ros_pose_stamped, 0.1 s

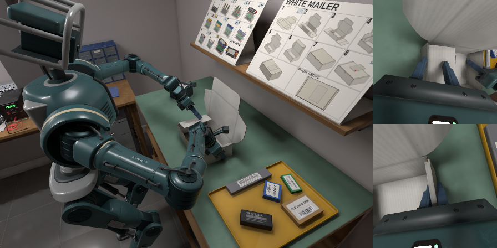R 531 -191 28, 53 0 -85, 0 -100 0, 12. L 529 39 98, 46 -37 -80, -19 -93 32, 40. Base. Camera 177 -742 703, 27 75 -61, 92 -39 -8
right_pose: {position: {x: 0.5314, y: -0.1907, z: 0.0281}, orientation: {x: -0.962, y: 0.000, z: -0.274, w: 0.001}}
right_gripper: {position: 0.0123}
left_pose: {position: {x: 0.5286, y: 0.0393, z: 0.0975}, orientation: {x: 0.948, y: -0.052, z: 0.255, w: 0.182}}
left_gripper: {position: 0.0403}
base: {forward: 0.0000, left: 0.0000, turn_left: 0.000}

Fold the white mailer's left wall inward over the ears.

right_pose: {position: {x: 0.5313, y: -0.1922, z: 0.0233}, orientation: {x: -0.961, y: -0.002, z: -0.276, w: 0.002}}
right_gripper: {position: 0.0118}
left_pose: {position: {x: 0.5345, y: 0.0336, z: 0.0749}, orientation: {x: 0.952, y: -0.039, z: 0.273, w: 0.129}}
left_gripper: {position: 0.0370}
base: {forward: 0.0000, left: 0.0001, turn_left: 0.000}
